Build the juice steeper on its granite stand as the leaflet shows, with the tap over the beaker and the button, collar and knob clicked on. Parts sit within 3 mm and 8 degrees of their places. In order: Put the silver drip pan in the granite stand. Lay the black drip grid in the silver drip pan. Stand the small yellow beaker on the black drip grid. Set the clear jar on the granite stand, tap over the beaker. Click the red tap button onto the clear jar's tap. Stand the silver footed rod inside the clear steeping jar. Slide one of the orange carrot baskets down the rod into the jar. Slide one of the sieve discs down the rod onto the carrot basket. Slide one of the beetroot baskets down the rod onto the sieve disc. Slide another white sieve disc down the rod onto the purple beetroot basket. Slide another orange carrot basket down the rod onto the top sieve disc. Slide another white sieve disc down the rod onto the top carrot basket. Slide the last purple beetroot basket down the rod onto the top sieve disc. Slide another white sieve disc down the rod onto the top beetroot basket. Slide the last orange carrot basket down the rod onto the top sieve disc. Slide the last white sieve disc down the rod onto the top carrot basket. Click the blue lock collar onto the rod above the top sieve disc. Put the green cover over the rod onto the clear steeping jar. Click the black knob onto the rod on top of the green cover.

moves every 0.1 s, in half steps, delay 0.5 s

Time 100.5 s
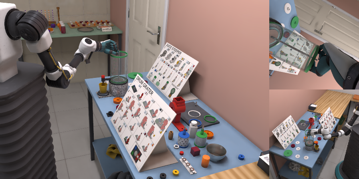C527 R481636641596526492507504600009t518530606i518564607m506544566r490541559l478540554e408640550

R497472497r500499501
R496462499r500499501
R497460500
R497470500
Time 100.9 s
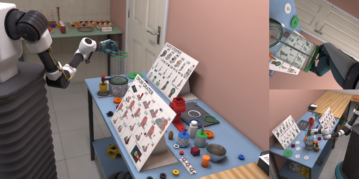C527 R481636641596526492507504600007t518531606i518563608m506543573r490541564l479539559e408640550

hold
R497494497
hold
hold
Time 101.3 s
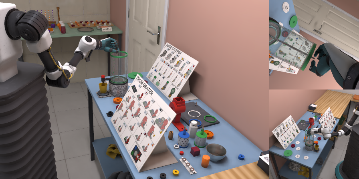C527 R481632641596526492507504600007t518531606i518563608m506544574r490541566l479539560e408640551

Rt500499501i500501502m500500501
Rt500493509i499509511m499501512
Rt501479517i500525517m498511532
Rt498465515i503534513m499539546
Rt500465508i504529505m501559537
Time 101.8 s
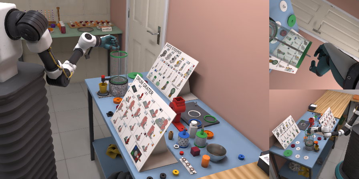C527 R481628641596526492507504600007t518531606i518563608m506544574r490540566l479539560e407639553

Rt498478500i506515500m502546517
Rt498491498i504507498m501527502
Rt498498499m500510499
hold
hold
